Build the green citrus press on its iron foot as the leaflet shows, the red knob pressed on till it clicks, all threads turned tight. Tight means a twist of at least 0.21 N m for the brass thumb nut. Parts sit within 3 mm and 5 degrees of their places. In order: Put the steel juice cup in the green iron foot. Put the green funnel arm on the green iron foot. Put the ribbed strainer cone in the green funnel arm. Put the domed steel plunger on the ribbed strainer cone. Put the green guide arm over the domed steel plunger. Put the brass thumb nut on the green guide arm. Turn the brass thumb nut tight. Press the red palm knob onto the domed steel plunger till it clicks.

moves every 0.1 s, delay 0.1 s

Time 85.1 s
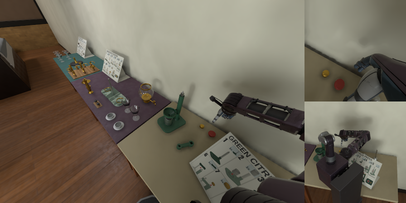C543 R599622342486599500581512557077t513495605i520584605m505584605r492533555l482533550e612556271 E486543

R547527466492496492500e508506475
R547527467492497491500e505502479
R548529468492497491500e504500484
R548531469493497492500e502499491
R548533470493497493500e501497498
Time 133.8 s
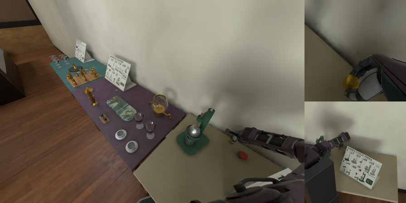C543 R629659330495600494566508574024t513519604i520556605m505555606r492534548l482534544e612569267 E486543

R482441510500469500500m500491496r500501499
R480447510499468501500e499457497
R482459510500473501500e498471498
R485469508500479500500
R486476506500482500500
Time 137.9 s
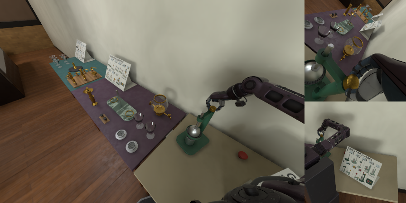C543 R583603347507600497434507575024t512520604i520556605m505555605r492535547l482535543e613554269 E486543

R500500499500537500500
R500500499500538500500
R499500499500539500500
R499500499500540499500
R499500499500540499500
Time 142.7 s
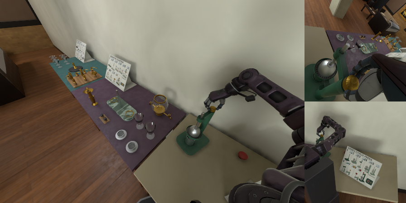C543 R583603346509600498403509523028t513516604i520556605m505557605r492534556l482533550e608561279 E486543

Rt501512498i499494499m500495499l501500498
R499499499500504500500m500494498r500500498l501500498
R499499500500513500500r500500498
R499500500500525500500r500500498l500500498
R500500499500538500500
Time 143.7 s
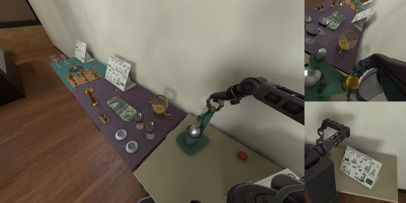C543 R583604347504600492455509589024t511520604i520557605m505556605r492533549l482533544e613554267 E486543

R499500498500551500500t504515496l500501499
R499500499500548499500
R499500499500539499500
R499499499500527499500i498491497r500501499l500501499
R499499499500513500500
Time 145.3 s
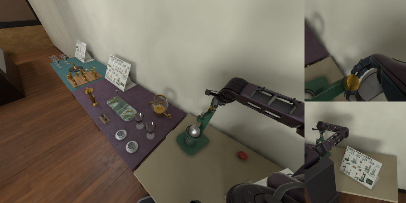C543 R583604346496600492546509588033t512516604i520562605m504560605r492535547l482535542e612557272 E486543

R499499499500499500500t501500500i500501500m501503500r500499505l500498504
R499499499500492500500
R499499500500481500500r500500503l500499505
R498500500500468500500i500501500r500501503
R498500499500457500500r500501503l501500503
R498500499500451500500
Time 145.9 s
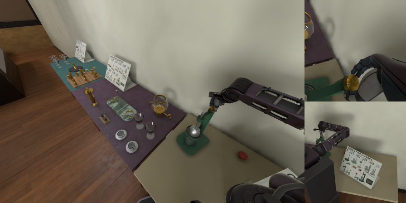C543 R583604347498600491523509597035t512516604i520563605m505563605r492534552l482533548e613555269 E486543

R498499500500449500500r500500502l500500501
R498499501501449500500
R498499501501449500500
R498500500500449500500
R497500499500448500500e490516526
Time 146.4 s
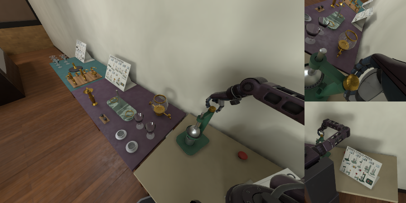C543 R583604347506600493439509579035t512516604i520563605m505563605r492534555l482533550e613555269 E486543

R497500499500456500500
R497499499500466500500
R498499499500480500500
R499499499
hold
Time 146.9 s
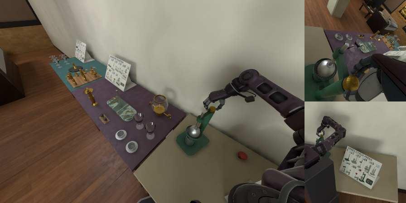C543 R583604346508600498403508524035t512516604i520563605m505563605r492534555l482533550e608562279 E486543

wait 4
R499500500
hold
hold
Rt500503500i500497500m500497500
Rt500504500i500496500m500496500
Ri500496500
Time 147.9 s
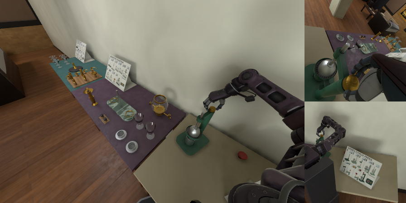C543 R583604347508600498403508523034t513516604i520563605m505563605r492534555l482533550e608562279 E486543

Rt500499500i500496500m500496500
Ri500496500m500496500
Ri500496500m500496500
Ri500501500m500496500
R500500499i499500500m500501500
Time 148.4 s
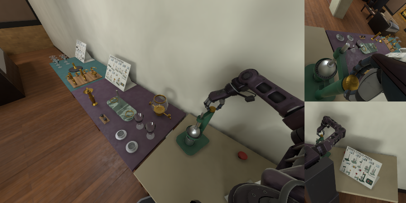C543 R583604347508600498403508523029t512516604i520557605m505557605r492534555l482533550e608562280 E486543

Rt501506499i499497499m500499499r500500499
Rt501511499i499494499m500496499r500500497l501500498
Rt501513497i500493498m500494498
R499499500500508500500t501512498
R499500500500519500500t501513497i499492498m499493497r500500498l501500498
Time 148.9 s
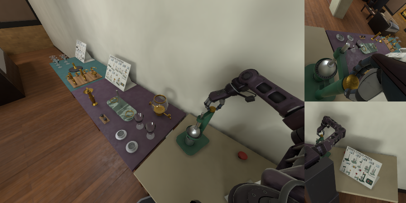C543 R583604347508600498403508524026t513518604i520557605m506556605r492534553l483533548e608562279 E486543

R500500500500532499500m499493498r500500498
R500500499500543499500t501514497r500500498l500500498
R501499500500549500500t501516497i499491498m500492498r500500498l500500498
R501499499500551500500t501517496m500491497r500500498l500500498
R501500499501551500500i499490498r500500498
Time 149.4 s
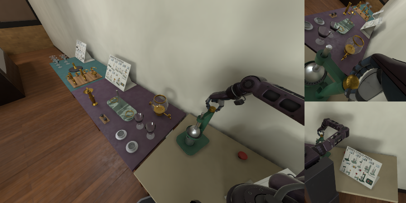C543 R583604347506600492439510579025t512519604i520556605m505556605r492534550l483533546e613556270 E486543

R500500499501551500500r500501498l500501498
R500500499500551500500
R500500499500551500500
R500500499500544500500
R500500498500533500500t503516496i498491497r499501499l500501500
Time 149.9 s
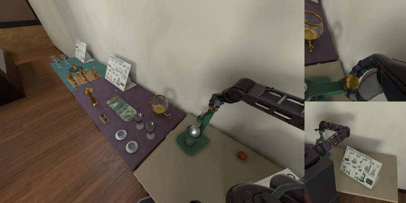C543 R583604347498600491523509597024t512519604i521556605m505556605r492535548l482534543e613555268 E486543

R499500499500520499500
hold
hold
R499499499500500500500
hold
Rt501510498i499494499m500494498
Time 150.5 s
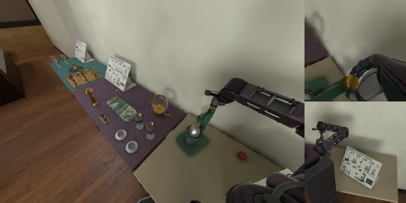C543 R584604347496600493546508589026t513518604i521557606m506556605r491536547l482535543e612558272 E486543

Rt500502500i500499500m500499500
Rt500498500i500502500m500502500
Rt500496500i500504500m500504500
Rt500496500i500504500m500504500
R499500499m500503500
Rt501500500i500503500m500503500r500499503l500499503
Rt500501500i499502500
R499499500500496500500m500502500r500498504
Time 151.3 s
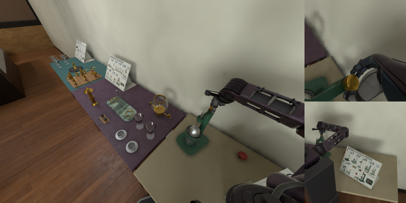C543 R584604347496600492546509589035t513514605i521561606m506561605r491535548l482534544e612558272 E486543

R498499500500487500500r500499505l501498503
R498500500500475500500
R498500499500462500500
R498499499500453500500r500500502l500500501
R498499500500449500500
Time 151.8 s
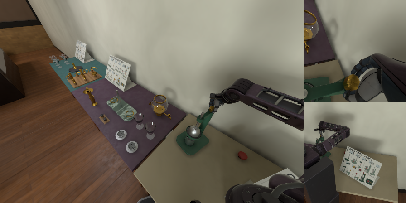C543 R583604347499600491515509599036t513515605i520563606m506563605r491534554l482532548e613555268 E486543

R498499501500449500500
R498499501500449501500l500501501
R498499500500449501500
R498500499501448500500
R497500499501452500500e489515526
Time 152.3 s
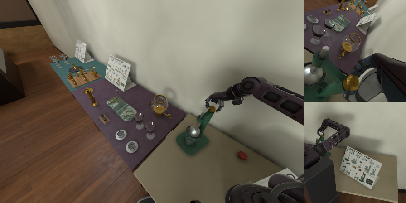C543 R583604347506600493432509573036t513515605i520563606m506563605r492533556l482533550e612556270 E486543

R497500499500462500500
R498499499500473500500
R499500499500486500500
hold
R499499499500500499500
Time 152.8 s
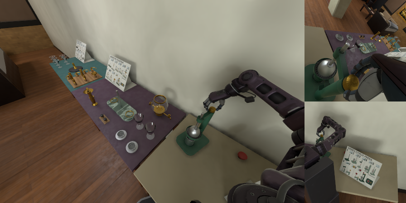C543 R583605347508600498403508523036t513515605i520563606m506563605r492533556l482533550e608562279 E486543

hold
hold
Rt500504500i500496500m500496500
Rt500505500i500494500m500495500
Rt500502500i500494500m500495500
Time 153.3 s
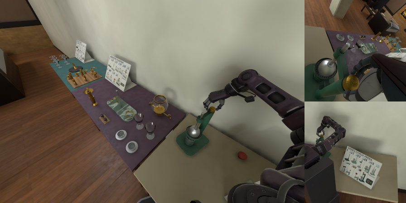C543 R583605347508600498403509523033t513516605i520561606m506561605r492533556l482533550e608562279 E486543

Rt500499500i500494500m500495500
Rt500499500i500498500m500495500
Rm500495500
Rt500502500i500498500m500499500
Rt501509499i500494499m500497499r500500499
Rt501516497i499491497m499494497r500500498l501500498
Rt502520495i498489496m499491496r500500497
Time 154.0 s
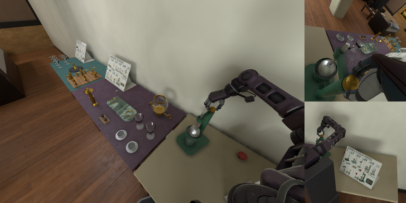C543 R583605347508600498403509523026t512517605i520555606m505555606r492533555l482533549e608562279 E486543

R499500499500501500500t501517496i498490497m499492497
R499500499500508500500t501513497i499492498m500495498r500500498l501500498
R500500500500518500500r500500498
R500500500500532500500t502513497r500500498l500500498
R500500500500544499500t502514497m500494498r500500498l500500498
R501500500500550500500t503516496i498491497m500493497r500500498
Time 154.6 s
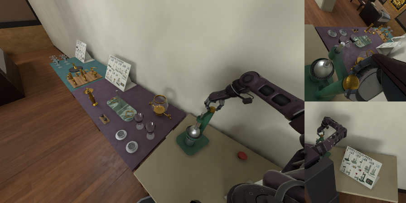C543 R583605347508600496411509546025t512518604i521555606m505555605r492533552l483533546e610560275 E486543

R501500499500551500500t503517496i498490497m500492497r500500498l500500498
R500500499500551500500t503518496i498489497r500501498l500501498
R500500499501551500500m499491497
R500500499501552500500r500501499
R500500498500552500500
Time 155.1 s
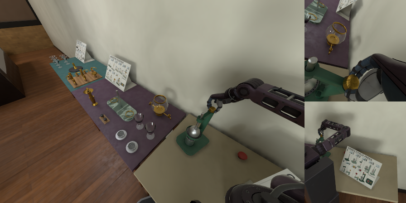C543 R583605347502600491479509597025t512518604i520555606m505555605r492534549l482534544e614553266 E486543

R500499499500544500500
R499499499500533499500r500501499l500501499
R499500499500519499500
R499500499500508499500
hold
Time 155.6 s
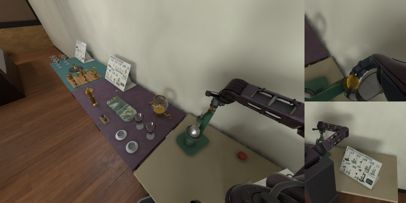C543 R584605347496600492544509589025t512518605i520555606m505555605r492535548l482535543e612558271 E486543

Rr499501499
hold
Rt502511498i499493498m500495498r500501500
Rt500502500i500499500m500499500r501499500
Rt500498500i500502500m500502500
Rt500496500i500504500m500504500r500499500
Rt500495500i500509500m500507500r500500501l500500501
Rm500507500r499501504l500499503
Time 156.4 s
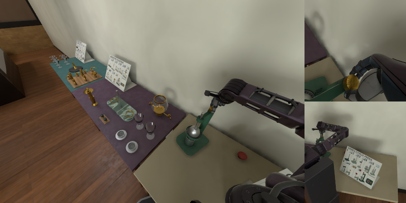C543 R584605347496600492546508589029t512516605i521558606m505557605r492535547l482535542e612558272 E486543

Rt501501500i499504500m500504500r500499504l500498505
Rr500499503l500499503
R499499499500496500500i499499499r500498503
R498499500500487500500r500499503l500500501
R498499500500475500500
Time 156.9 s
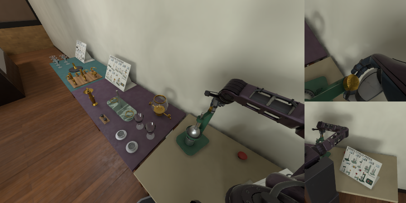C543 R584605347496600492544509589037t512515605i520564606m505563605r492534552l482533547e612558271 E486543

R498500500500462500500r500500502
R498499499500453500500r500501502l501500503
R499499499500450501500m501500500
R498499500500449501500
R498499501500448500500
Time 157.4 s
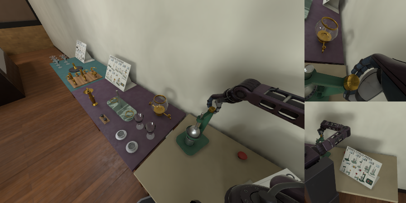C543 R583605346502600491480510597036t513515605i519563605m505563605r492534555l482533550e614553267 E486543

R498499501501449500500
R498500500501448500500
R497500499500453500500
R497500499500462500500
R498499499500474500500e491506518
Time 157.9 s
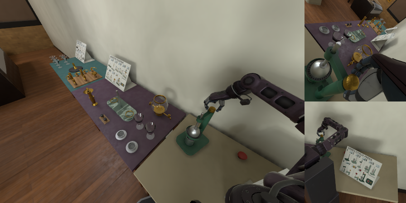C543 R583605347508600496411509545036t513515605i519564605m506563605r492534556l482533550e610560275 E486543

R499499499500486500500
hold
hold
hold
Rt500504500i500497500m500496500
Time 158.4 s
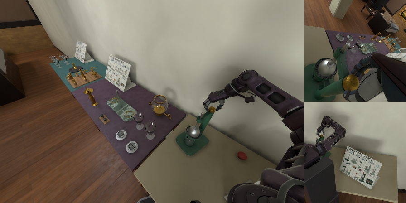C543 R583605347508600498403508523036t513515605i519564605m506563605r492534556l482533550e608562279 E486543

Rt500506500i500496500m500495500
Ri500496500m500495500
Rt500500499i500496500m500495500
Ri500496501m500495500
Rt500499500i500496501m500499500
Ri500495500
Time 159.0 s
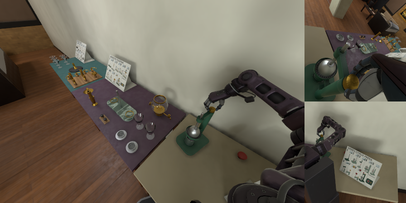C543 R583605347508600498403508523028t512517604i519558605m506557606r492534556l482533550e608562279 E486543

Rt500502500i500497499m500498499
Rt501508498i500496498m499495498r500500499l500500499
Rt501514497i499493498m499492498r500500497l500500498
Rt501516496i499491497m499492497
R499499499500508500500t501512498i499493498m500494498l501500498
R499500499500519499500r500500498l501500498
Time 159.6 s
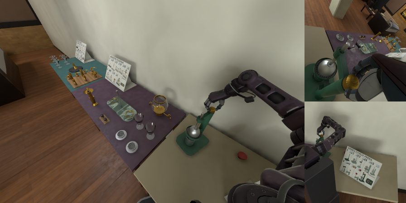C543 R583605347508600498403508523024t512519604i520556605m505554605r492534553l482533548e608562279 E486543

R500499499500532499500r500500498
R500499499500543500500t502514497i499492498r500500498l500500498
R501500499500550500500t503516496m500493498r500500498l500500498
R500500499500551500500t503517495i499491497m500492497r500500498
R500500499500551500500t503517496r500500498l500500498
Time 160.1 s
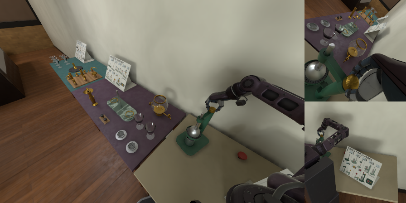C543 R583605347506600493432509573024t511519604i520556605m505555605r492534551l483533546e613556270 E486543

R499500499501551500500r499501498
R499500498501552500500t504516496i498490498l500501499
R499499498501552500500
R499499499500544500500
R499499499500533500500r500501499l500501499
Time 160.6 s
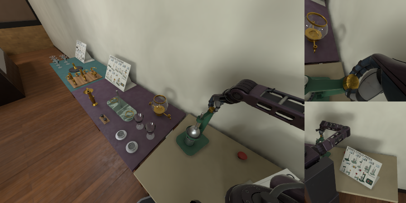C543 R584605347499600491516509598024t511520604i520556606m505555605r491535548l482534544e613555268 E486543

R498500499500519500500
R498500499500508500500
hold
hold
Rt504514496i498491497m500493497
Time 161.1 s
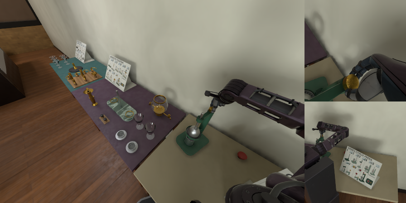C543 R584605347496600493546509589024t512519604i520556606m505555605r491535547l482535543e612558271 E486543

Rt502506499i499496499m500497499
Rt500499500i500501500m500501500
Rt500497500i500503500m500503500
Rt500496500i500505500m500505500
Rt501495500i500508500m500508500r500500502l500499503
Rt501499500i500505500r500499503
Rm500503500r500497504l501498505
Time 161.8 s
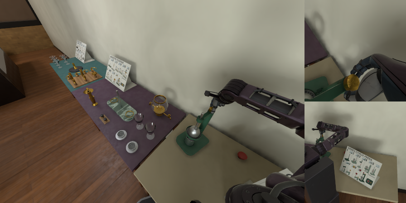C543 R583605346496600492545509589036t512514604i520563606m506562605r491535548l482535544e612558272 E486543

Rr500499505l500500503
R499499500500492500500i500499500m500499500l500500502
R499499500500481500500r500501503l500500501
R498499500500468500500r500500502l500500501
R498500499500457500500
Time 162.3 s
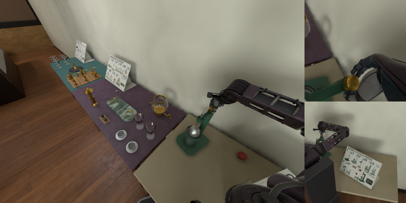C543 R583605347497600491529509595036t512515604i520563606m505563605r492534554l482534548e613556270 E486543

R498499500500450500500l500500501
R498499500501449500500
R498499501501449500500
R498499500500449500500
R497499500500448500500
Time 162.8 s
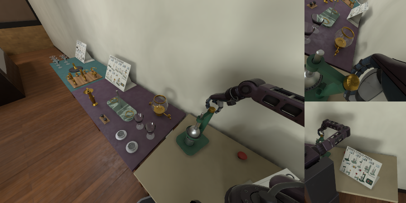C543 R583605347505600492446509584035t512515604i520563606m505563605r492534555l482534549e613554268 E486543

R497500500500449501500
R497500499500457501500e489514525
R498499499500467500500
R499499499501481499500
R499500499500492499500
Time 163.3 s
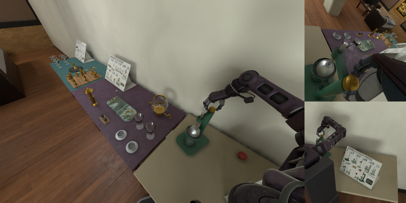C543 R583605347508600498404508526035t512515604i520563606m505563605r492534555l482534549e609561278 E486543

hold
R499499499500500500500
hold
hold
Rt500505501i500493500m500495500l501499501
hold
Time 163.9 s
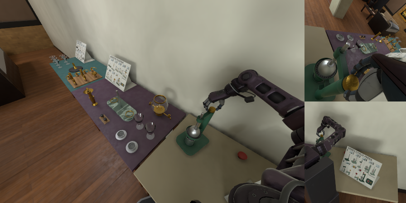C543 R583605347508600498403508523035t512516604i520563606m505563605r492534555l482533549e608562279 E486543

Rt500505500i500493499m500495500
Rt500500499i500495500m500495500
Ri500498499m500495500
Rt500504499i499498499m500499499
Rt501512498i499495498m500498498r500500499l500500499
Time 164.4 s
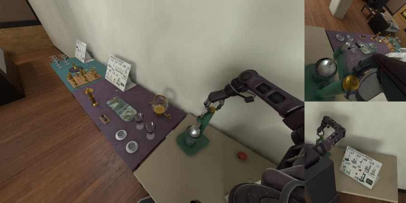C543 R583605347508600498403508523028t512516604i520557606m505556606r492534555l482533550e608562279 E486543

Rt501517497i499493498m500496498r500500497l500500498
R499499499500504500500t501515497l501500498
R499499499500513500500i499492498m499495498l501500498
R499500499500525500500r500500498l501500498
R499500500500538499500r500500498l500500498
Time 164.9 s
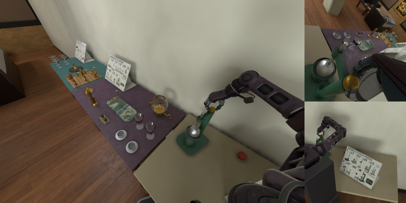C543 R583605347508600497407509534024t511520604i520556605m505556604r492534553l483533548e609561278 E486543

R500499500500547499500
R500499500500551500500t504515497i498491498m500495499r500500498l500500498
R500500500501551501500t505517496m500494499r500500498
R500500499501551500500t505518495i498489497m500493498r500500498l500501498
R499500499500551500500r500501498
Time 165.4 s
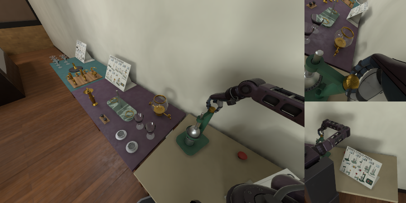C543 R583605347503600492463509592024t511520604i520557606m504556605r492533550l482533545e613554268 E486543

R499500499500551500500
R499500499500548500500l500501499
R499500499500539500500
R499499500500527500500
R499499500500513500500r500501499l500501499
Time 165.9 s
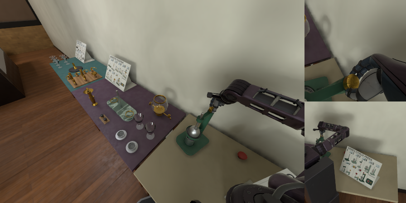C543 R583605346496600492539508592023t511521604i520557606m504556605r492534548l482534543e613556270 E486543

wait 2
Rt504513497i499492498m501495498r500501500
Rt502505499i499496499m500498499
Rt500499500i500501500m500501500r500499500
Rt500498500i500503500m499503500r500499500
Rt500496500i500505500m500505500
Rt501496500i500506500m500506500r500500502l500499501
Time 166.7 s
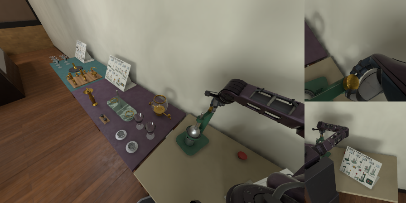C543 R583605347496600493545509589027t511518604i520558606m504557605r492535547l482535543e612557271 E486543

Rt501497500i500504500r500499505l500498504
Rt501499500m501502500r500499504l500499503
Rl501499505
R499500499500492500500t501501500r500500502
R498500500500482500500r499501503l501499503
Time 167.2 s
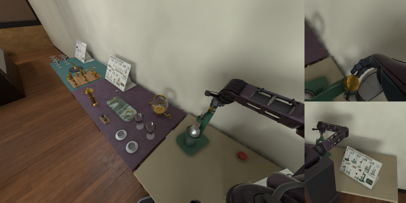C543 R584605347496600492545509589036t512515604i521564606m505563605r492534551l482534546e612557271 E486543

R498500500500468500500
R498500499500457500500r500500502l500500501
R498499499500451500500
R498499500500449500500
R498499501501448500500r500500501
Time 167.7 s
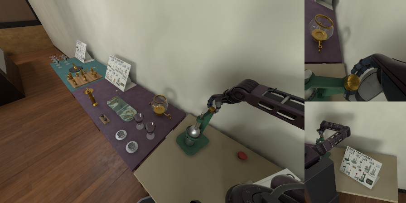C543 R583605346501600490489510599035t512515604i520564606m505563605r492534555l482533550e614554267 E486543

R498499501501449500500
R498499500500449500500
R497499499500449500500
R497499499500456501500
R498500499500467500500
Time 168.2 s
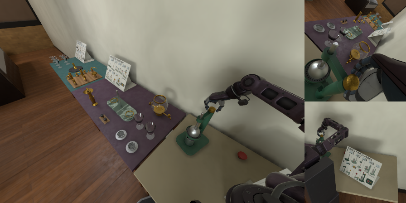C543 R583605347508600495415509552035t512516604i520564606m505563605r492534556l482533550e611559274 E486543

R498500499500481500500
R499500499500492499500
R499499499
hold
hold
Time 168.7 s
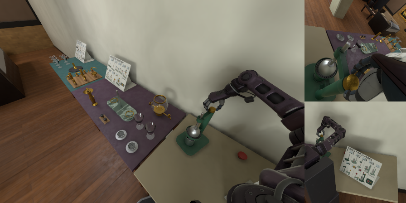C543 R583605347508600498403509523035t512516604i520564606m505563605r492534556l482533550e608563280 E486543

Rt500505500i499494500m500496500
hold
Rt500505500i500494500m500496500
Rt500499500i500494500m500496500
Ri500499500m500496501
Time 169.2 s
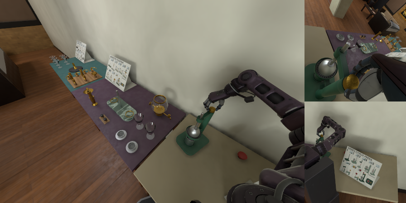C543 R583605347509600498403509523028t512518605i520558606m505558605r492534556l482533550e608563280 E486543

Rm500496500
Rm500495500
Rt501508499i500494499m500498499
Rt501515497i499490498m500495498r500500498l500500498
Rt502521495i499488497m499492496
R500500499500504500500t501517496i498490497r500500497l501500498
